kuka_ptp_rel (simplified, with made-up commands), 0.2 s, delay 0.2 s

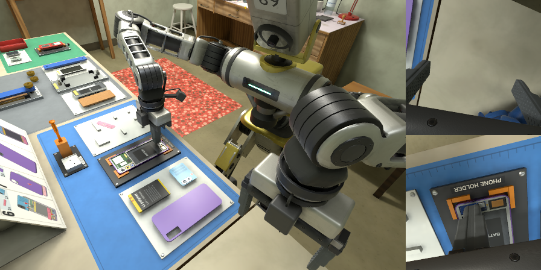R joints 117 51 -109 124 -75 83 -104, 353 -182 26, 0 0 -100, 12 99 0, 0. L joints 133 44 -114 88 -60 99 -141, 450 250 177, 0 0 -100, 0 100 0, 110. Torso joints 232. Base. Camera 661 275 523, -56 -49 -66, -68 73 4

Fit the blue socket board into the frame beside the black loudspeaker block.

R: PTP_REL {A1 -1.13, A2 -0.02, A3 -0.58, A4 0.03, A5 -1.30, A6 -0.87, A7 0.07}
R: GRIP(1.3)
L: PTP_REL {A1 -0.14, A2 -0.18, A3 -0.02, A4 -0.26, A5 0.00, A6 -0.01, A7 -0.10}
